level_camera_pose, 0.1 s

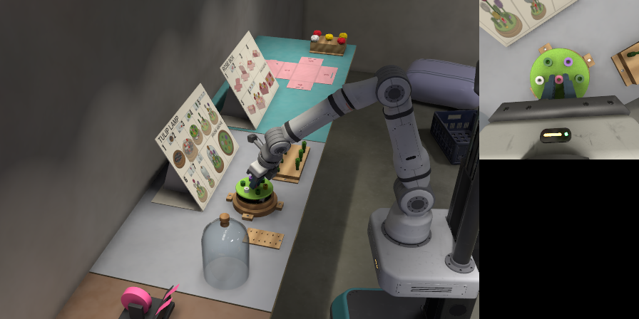R 40 1122 1520, -30 92 26, 67 1 74, 15. Camera 1209, -1 56 83, 100 1 0
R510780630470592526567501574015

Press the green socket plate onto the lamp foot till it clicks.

R511782631470592527569501572000
